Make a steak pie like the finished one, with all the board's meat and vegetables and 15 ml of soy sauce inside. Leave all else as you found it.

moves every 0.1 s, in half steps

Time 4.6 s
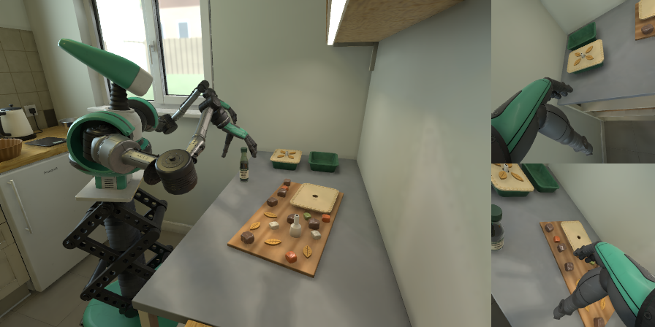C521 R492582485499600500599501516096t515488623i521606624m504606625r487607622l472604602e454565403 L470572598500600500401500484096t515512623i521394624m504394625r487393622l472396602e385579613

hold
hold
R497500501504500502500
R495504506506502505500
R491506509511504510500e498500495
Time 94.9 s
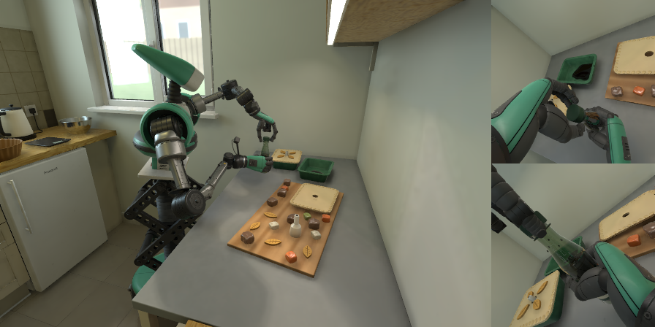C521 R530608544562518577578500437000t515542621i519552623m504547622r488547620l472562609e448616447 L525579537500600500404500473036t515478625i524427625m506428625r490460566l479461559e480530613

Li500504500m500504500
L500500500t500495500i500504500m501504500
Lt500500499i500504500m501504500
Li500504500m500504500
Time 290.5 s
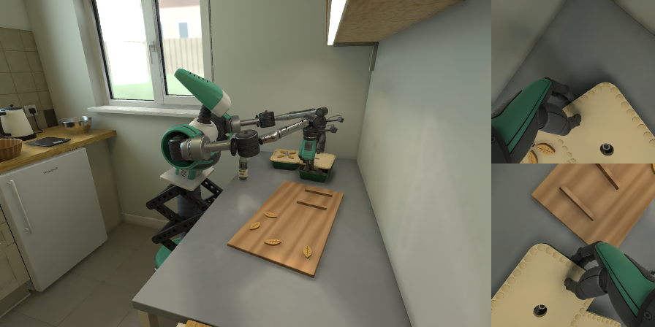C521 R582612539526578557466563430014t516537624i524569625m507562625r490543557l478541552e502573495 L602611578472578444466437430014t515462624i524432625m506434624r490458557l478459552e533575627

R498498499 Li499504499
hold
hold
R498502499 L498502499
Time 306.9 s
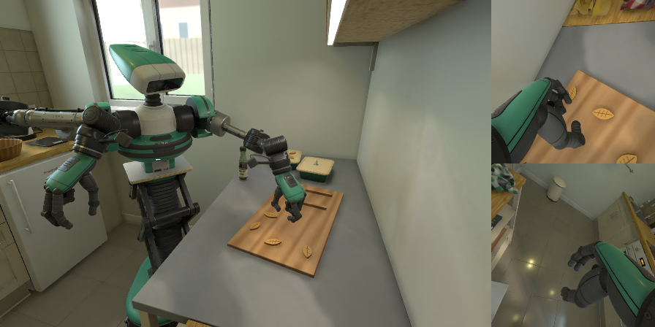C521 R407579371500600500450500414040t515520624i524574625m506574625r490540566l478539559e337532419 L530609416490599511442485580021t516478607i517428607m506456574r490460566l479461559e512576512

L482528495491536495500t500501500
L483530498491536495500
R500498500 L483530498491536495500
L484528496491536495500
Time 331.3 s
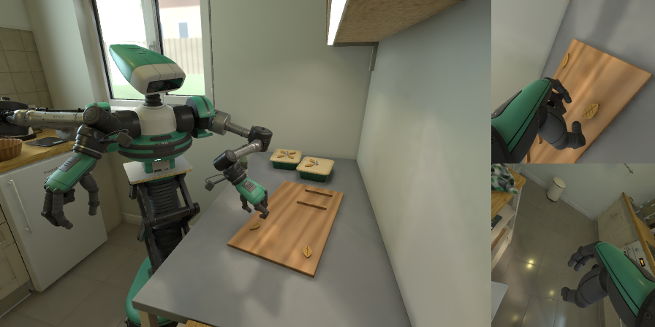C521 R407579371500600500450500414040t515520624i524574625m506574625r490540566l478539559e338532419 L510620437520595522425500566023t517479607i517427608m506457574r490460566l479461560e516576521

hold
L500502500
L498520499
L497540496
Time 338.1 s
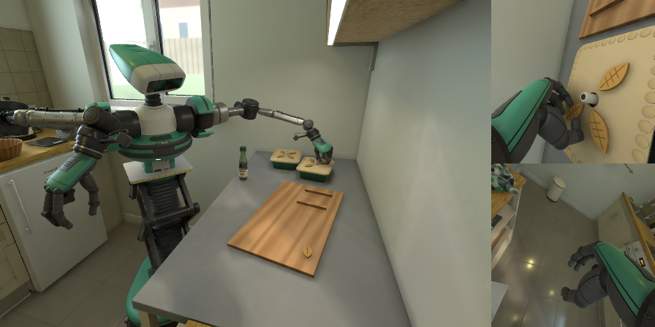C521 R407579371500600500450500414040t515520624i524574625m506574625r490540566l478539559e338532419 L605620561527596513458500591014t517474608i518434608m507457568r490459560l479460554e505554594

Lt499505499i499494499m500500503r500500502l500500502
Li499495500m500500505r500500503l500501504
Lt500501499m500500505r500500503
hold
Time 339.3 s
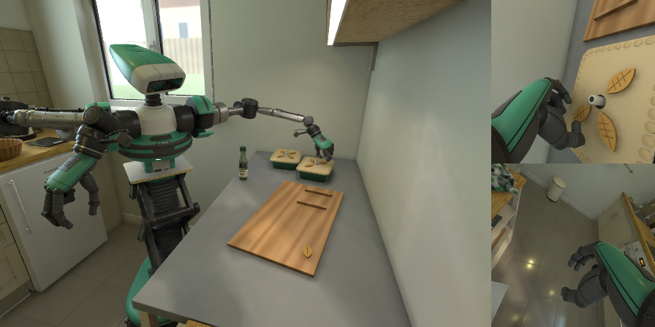C521 R407579371500600500450500414040t515520624i524574625m506574625r490540566l478539559e338532419 L605614560527596512457500590021t517479607i517428608m506457574r490460566l479461560e504553595

L485462459497492505500
L476478432495488506500
L469494410494486508500
L465500401493484510500
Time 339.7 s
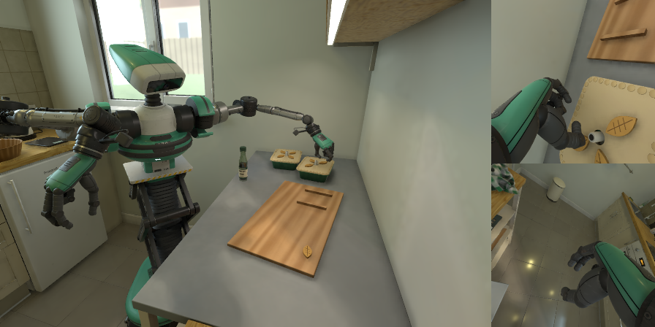C521 R407579371500600500450500414040t515520624i524574625m506574625r490540566l478539559e338532419 L599611544521597511449501586022t517479607i517427608m506457574r490460566l479461560e504550595

L466500400493482510500
L466500400493482510500
L466500400491482509500
L465500401491482509500
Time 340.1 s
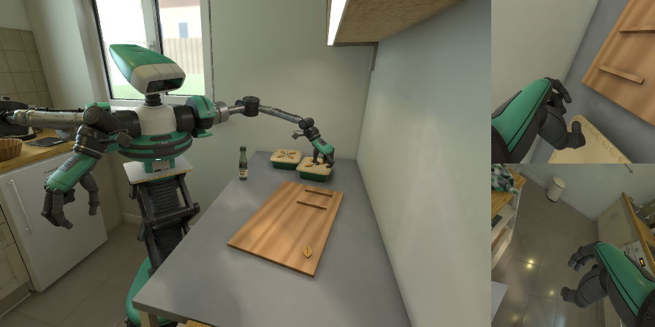C521 R407579371500600500450500414040t515520624i524574625m506574625r490540566l478539559e338532419 L591611522513599508438502578022t517479607i517427608m506457574r490460566l479461560e507550591

L465502401493482510500
L465502401493484510500
L465500401492484507500
L465498401492482507500
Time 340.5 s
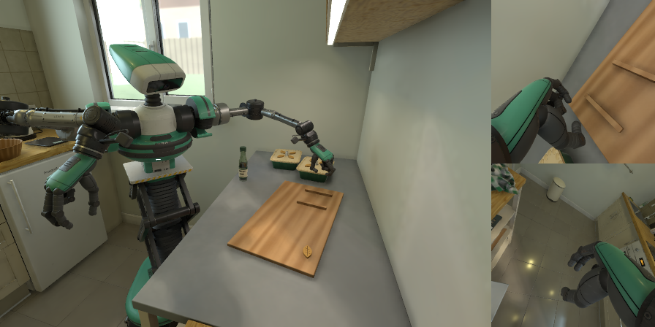C521 R407579371500600500450500414040t515520624i524574625m506574625r490540566l478539559e338532419 L583611500506600504428501570022t517479607i517427608m506457574r490460566l479461560e512553584

L465500401492482507500
L466500400492484507500
L465500401492486507500
L465500401492484507500e524520436
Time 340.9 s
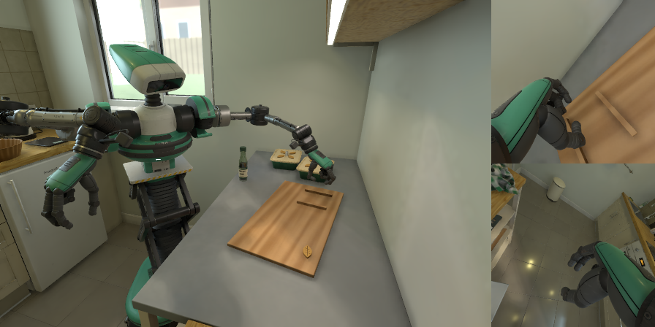C521 R407579371500600500450500414040t515520624i524574625m506574625r490540566l478539559e338532419 L576611478500600498420501560022t517479607i517427608m506457574r490460566l479461560e518559573

L465502401492484507500e521518432
L465500401491486504500e518518429
L464502403491486504500e514520429
L467500402491486504500e509518424
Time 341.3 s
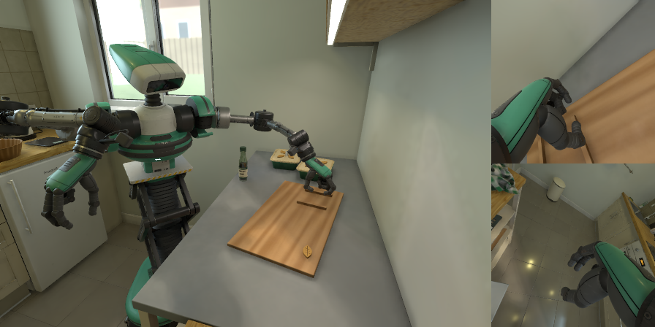C521 R407579371500600500450500414040t515520624i524574625m506574625r490540566l478539559e338532419 L568612457496600491414501551022t517479607i517427608m506457574r490460566l479461560e522563557

L465500401491486504500e506516418
L464498403491486504500
L464500403492486503500
L465500401492486503500
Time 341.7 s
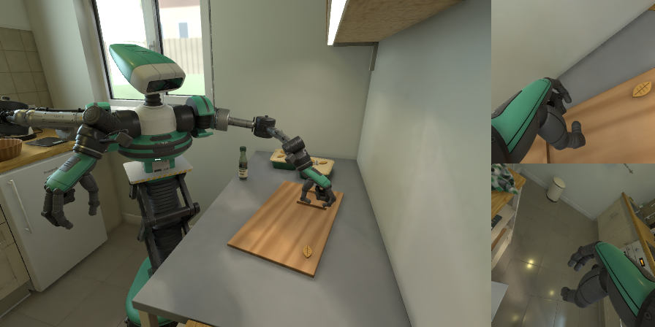C521 R407579371500600500450500414040t515520624i524574625m506574625r490540566l478539559e338532419 L560612435494599485409501541022t517479607i517427608m506457574r490460566l479461560e522566539

L463502401491486504500
L464508403491484504500
L465514406491484504500
L467526414490484502500e466508418
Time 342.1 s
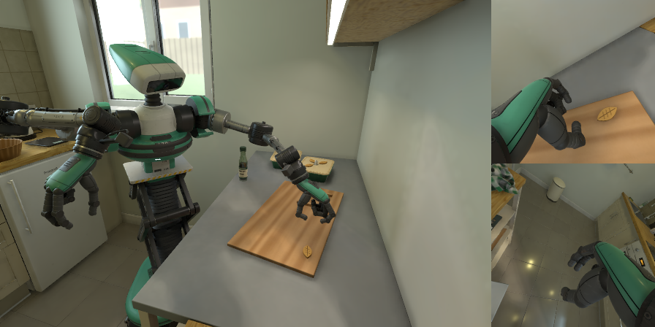C521 R407579371500600500450500414040t515520624i524574625m506574625r490540566l478539559e338532419 L552614413492597478405499530022t517479607i517427608m506457574r490460566l479461560e517569518

L472534423490484502500
L478532442490486502500
L485526463493490501500
L493514483
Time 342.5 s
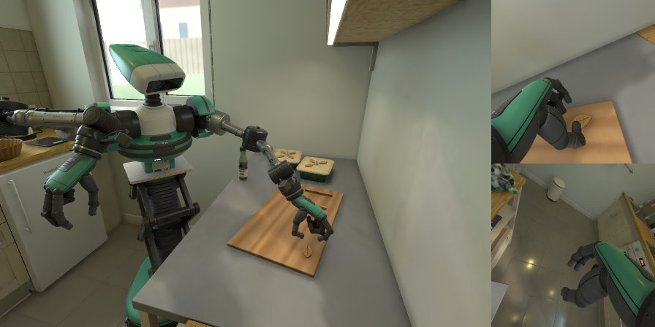C521 R407579370500600500450500414040t515520624i524574625m506574625r490540566l478539559e338532419 L548620402493596472402500522022t517479607i517427608m506457574r490460566l479461560e509571506

hold
hold
hold
L496522503
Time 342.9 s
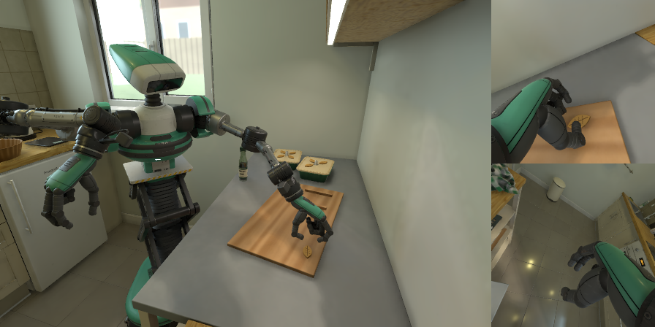C521 R407579371500600500450500414040t515520624i524574625m506574625r490540566l478539559e338532419 L548621402494596471402500522022t517479607i517427608m506457574r490460566l479461560e509571505

L493544505
L493550505
L496542503t500497500i500503500
L497532501t500495500i500505500
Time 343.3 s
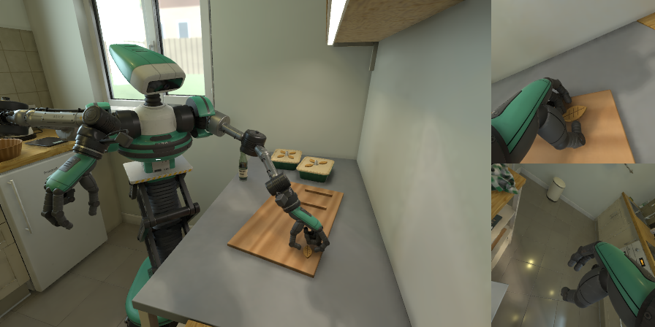C521 R407579371500600500450500414040t515520624i524574625m506574625r490540566l478539559e338532419 L547631402494596472402500522021t517478607i517428608m506457574r490460566l479461560e508576505

L497520501i500505500
L499510502t501497500i501505500
Li501505500
Li500505500
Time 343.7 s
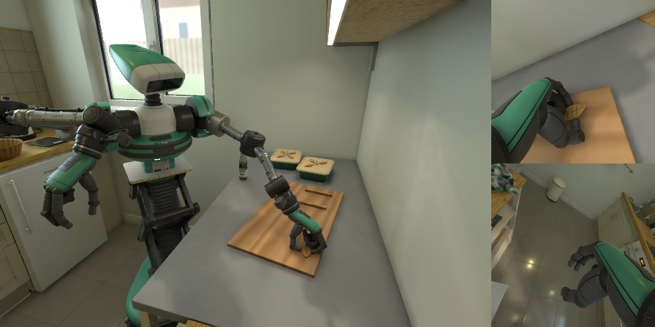C521 R407579371500600500450500414040t515520624i524574625m506574625r490540566l478539559e338532419 L547633403494596471402500522014t518474606i518434608m506457574r490460566l479461560e507577505

Lt500498500i500505500
Lt499500499i500501499m500500499l500500499
L500502500t500498499i501502499m500500497r500500497l500500497
Ll501500497
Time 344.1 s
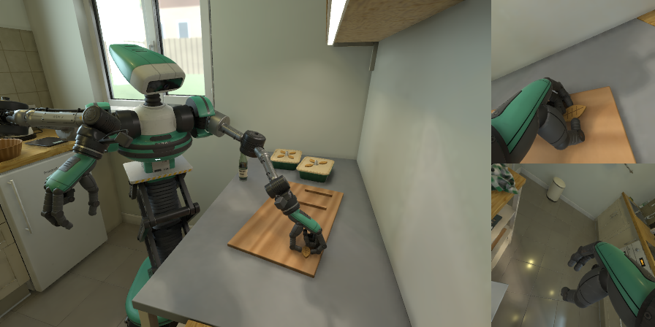C521 R407579371500600500450500414040t515520624i524574625m506574625r490540566l478539559e338532419 L547633402494596471402500522013t518474606i518436607m507457573r490460564l478461558e507577505

L500500500t500496499i501504499m500500497
L500498500i500504499m500500497r500500497l501499498
L500492500m500500497l500500498
L502482501t500499500i500503499m500500497r500500497l500500498
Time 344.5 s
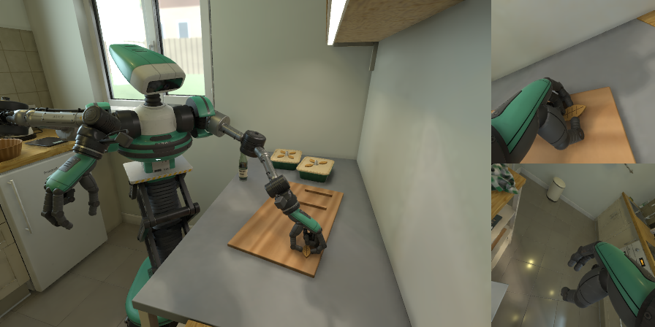C521 R407579371500600500450500414040t515520624i524574625m506574625r490540566l478539559e338532419 L547632402494596472402500522011t518472606i518436608m507457569r491460561l479460555e507577505

L502468501m500500497r499499498l500499498
L500456504m500499499l500499499e512478508
L503444515500498500500r499499500e520474519
L510438530m500500501e527476531
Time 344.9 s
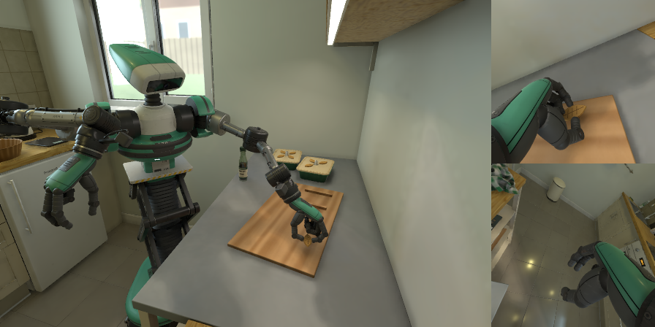C521 R407579370500600500450500414040t515520624i524574625m506574625r490540566l478539559e338532419 L547621405494596471402500521011t518472606i518437607m507456567r490459560l478459554e510573508

L518452554500496500500e535486554
L526468576500494500500e539490574
L532486592499492502500
L533494595499492502500t500498499i501504499m500500499
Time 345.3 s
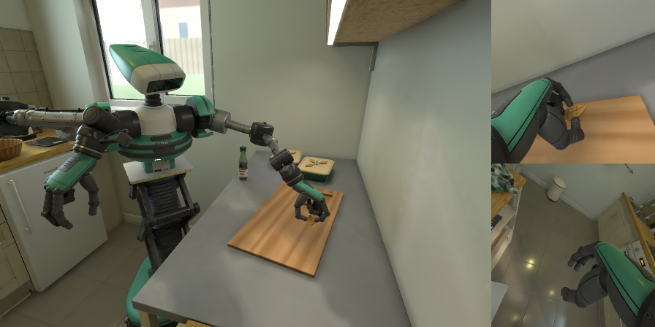C521 R407579371500600500450500414040t515520624i524574625m506574625r490540566l478539559e338532419 L553615421496595470401501516011t518472606i518437607m507456568r490459560l478459554e518570522

L533500598502492501500t500497499r500499499
L532502597502492501500i501505499m500499498l500500499
L532500597502492501500m500499498r500499498
L532500597502492501500l500499498
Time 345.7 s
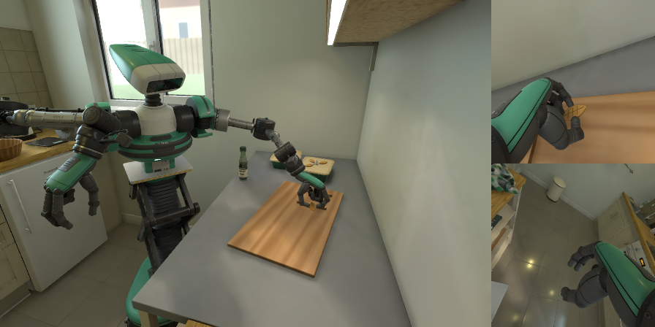C521 R407579371500600500450500414040t515520624i524574625m506574625r490540566l478539559e338532419 L560616443498596471400501510010t518471607i518437608m507455566r490458558l478459553e522569542

L533500598499492502500m500500499
L533500598499492502500i500504498e498474580
L532500597502490501500t499499499i500503499r500500501l501501501
L533498595502490501500m500500501
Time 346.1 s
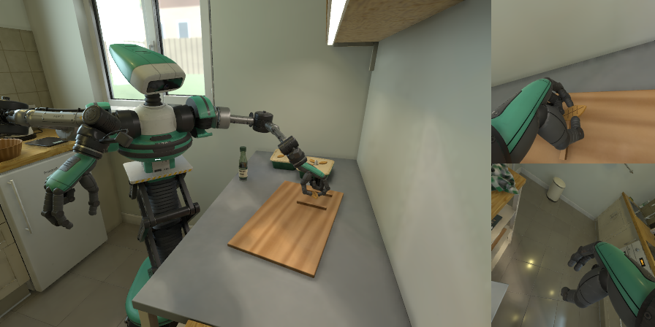C521 R407579371500600500450500414040t515520624i524574625m506574625r490540566l478539559e338532419 L568616464499596471400500502010t518471607i518437608m507455565r490458558l478459553e521564560

L533500595500492500500m500501502r500500502l501501502
L532500597500492500500
L532498597500492500500
L532498597502492501500
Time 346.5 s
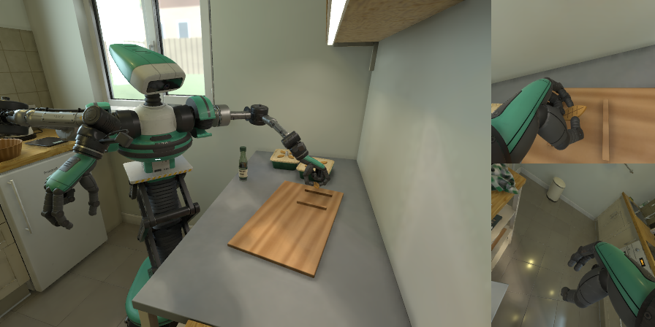C521 R407579371500600500450500414040t515520624i524574625m506574625r490540566l478539559e338532419 L575615485501595470400500496009t517471607i518437608m507456567r490458560l479460554e517558575

L533498595502492501500
L533500595500492500500
L534500596500492500500
L533500598500490500500
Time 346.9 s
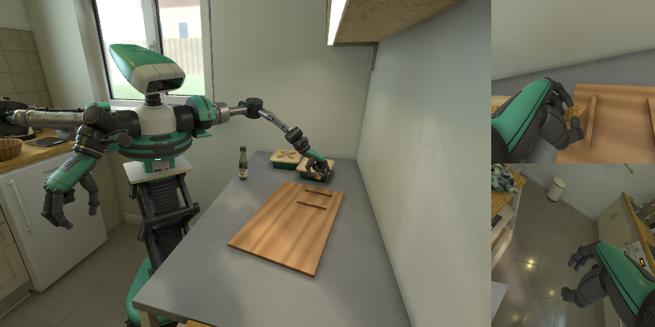C521 R407579371500600500450500414040t515520624i524574625m506574625r490540566l478539559e338532419 L582616506503596471400500490009t517471607i518437608m507456567r490458560l479460554e511551586

L532498597500490500500e468480540
L532498597500492500500
L533498595500492500500
L533500595500492500500
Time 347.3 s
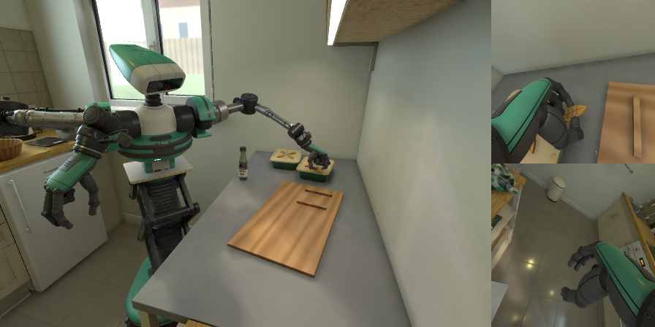C521 R407579371500600500450500414040t515520624i524574625m506574625r490540566l478539559e338532419 L589615527505595471401500484009t517471607i518437608m507456567r490458560l479460554e504547594

L531500590500492500500
L528498582500492500500
L521500565502494501500
L515500546503496499500
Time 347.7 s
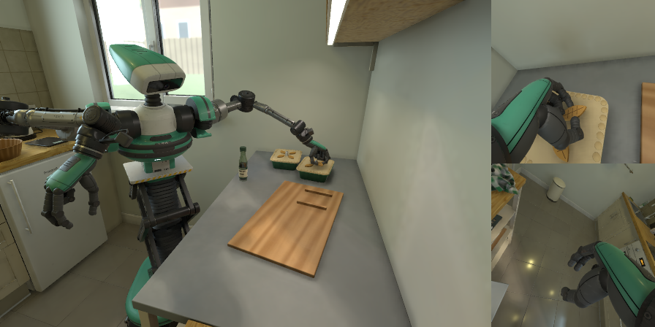C521 R407579371500600500450500414040t515520624i524574625m506574625r490540566l478539559e338532419 L595616543506596471402500479009t517471607i518437608m507456567r490458560l479460554e500544598

L507498522501498498500
L502498505
hold
hold
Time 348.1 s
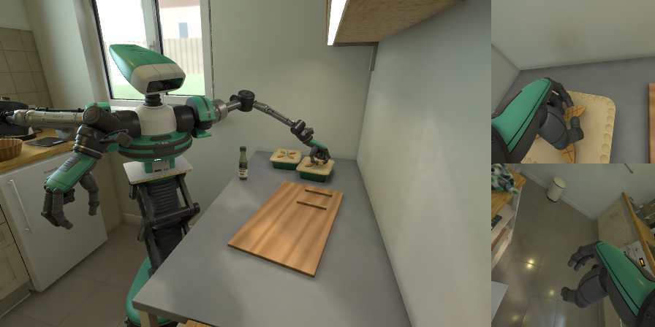C521 R407579371500600500450500414040t515520624i524574625m506574625r490540566l478539559e338532419 L595615545507596471402500478009t517471607i518437608m507456567r490458560l479460554e500543598

L504510500
L510522503
L508524502
L502518501i500502499m500500501
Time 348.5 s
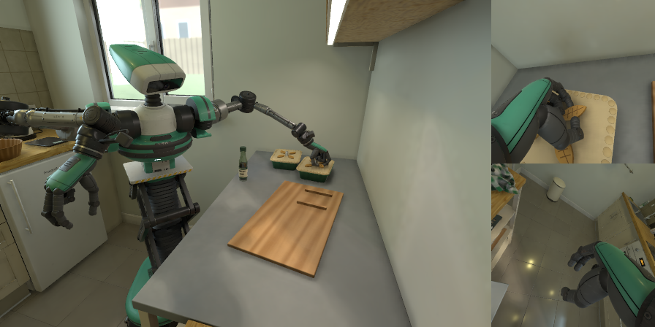C521 R407579371500600500450500414040t515520624i524574625m506574625r490540566l478539559e338532419 L597620545507596471402500479009t517471607i518437608m507456567r490458560l479460554e501545597

L499510502t500500499i500501500
Lt500501500i500499500m500500499
Lt500502500i500499500m500500499
Lt500502500i500498499
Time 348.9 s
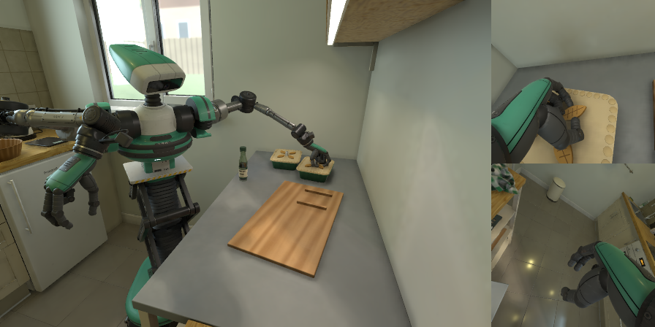C521 R407579371500600500450500414040t515520624i524574625m506574625r490540566l478539559e338532419 L597620545507596472402500478012t517473607i518436608m507456567r490458560l479460554e502545596

Lt500503500i500498499
Lt499506500i499493499m500500501r500500501l500500501
Lm500500504r500501503l500501502
Lt499502500m500500506r500502504l500502503
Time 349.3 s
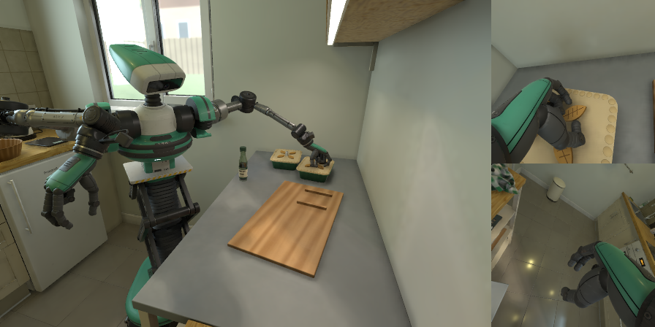C521 R407579371500600500450500414040t515520624i524574625m506574625r490540566l478539559e338532419 L597620545507596472402500479021t517478607i517429607m507457569r490459561l478460556e502545596

Lr500502505
Lt500499500m500500503r500501505l500500502
Lm500500502r500500505l501500502
hold
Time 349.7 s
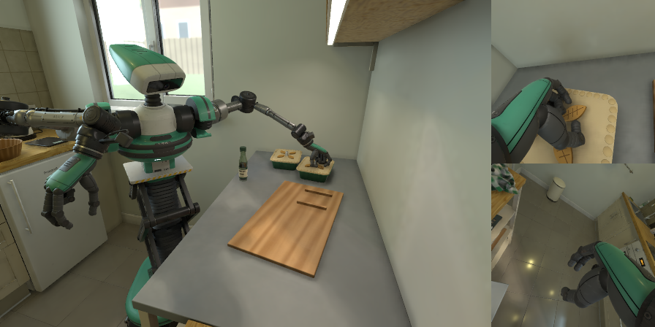C521 R407579371500600500450500414040t515520624i524574625m506574625r490540566l478539559e338532419 L597620545507596472402500478020t516478607i517428607m507457574r490460567l479461558e502545596

Ll501500502
hold
L500496500l500499501
L500478500
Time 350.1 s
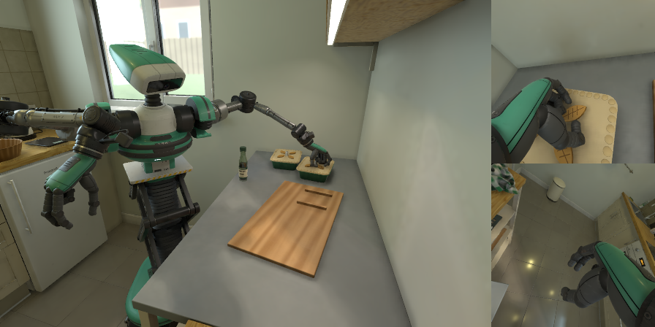C521 R407579371500600500450500414040t515520624i524574625m506574625r490540566l478539559e338532419 L596620545507596472402500478020t516478607i517428607m507457574r490460569l479461560e502545597

L500460500t500503500i500497500r500500499
L496456498503510504500t499509502i499492502r500500498
L494462495505520507500t498513510i498487511
L493468492506528510500t499514515i499487517
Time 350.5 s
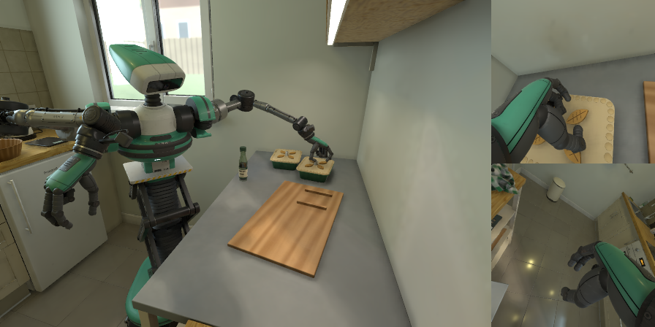C521 R407579371500600500450500414040t515520624i524574625m506574625r490540566l478539559e338532419 L595611545501597474401497488035t515488613i515418615m507457574r490460567l479461560e500543598

L492474494510532512500t501514514i499487514r500500499
L490476493510534512500t501508508
L488476492510534512500t500505504i500496502
L488476492511534510500t501501501
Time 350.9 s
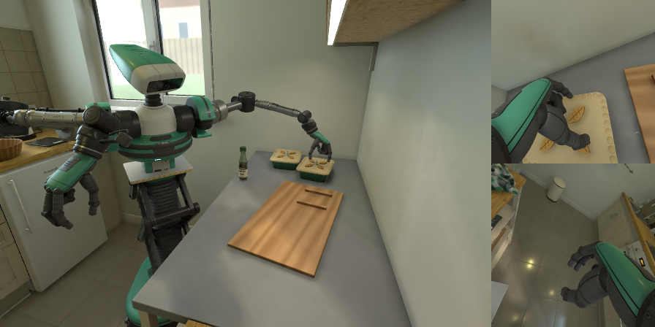C521 R407579371500600500450500414040t515520624i524574625m506574625r490540566l478539559e338532419 L593606543486598483401489513052t516499625i515407625m507457574r490460566l479461560e501544597

L488476492511534510500t501501500
L489476490510534512500t499501500
L491478491512534513500
L491480491513534509500
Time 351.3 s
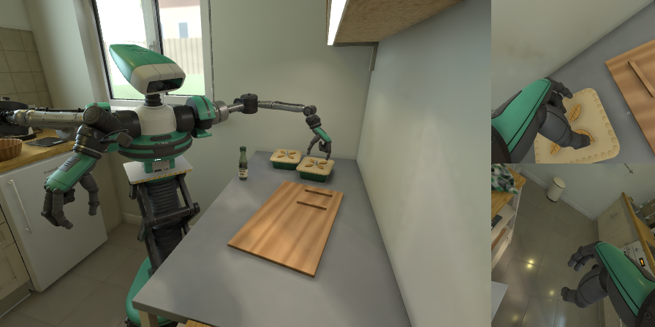C521 R407579371500600500450500414040t515520624i524574625m506574625r490540566l478539559e338532419 L590601542475597496409478536053t515500625i515407626m507457574r490460566l479461560e505547593

L488482492512534506500
L488488492513534505500
L490492493514534503500
L490496493516532499500
